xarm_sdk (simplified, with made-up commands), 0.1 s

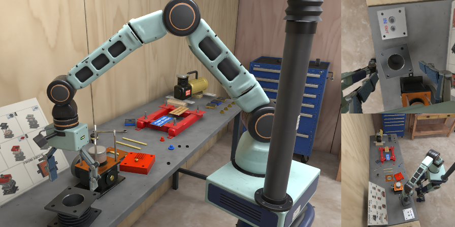R 405 392 119, 1 0 -100, 92 39 0, 127. Base. Camera -294 757 605, 62 -70 -34, -74 -67 2
arm.set_servo_cartesian([405.1, 392.3, 119.1, 179.8, 0.3, 112.7])
arm.set_gripper_position(782)
base.move(0.0, 0.0, 0.0)

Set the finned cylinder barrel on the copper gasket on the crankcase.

arm.set_servo_cartesian([398.2, 403.4, 104.6, 179.6, -0.2, 113.3])
base.move(-0.1, -0.1, 0.0)
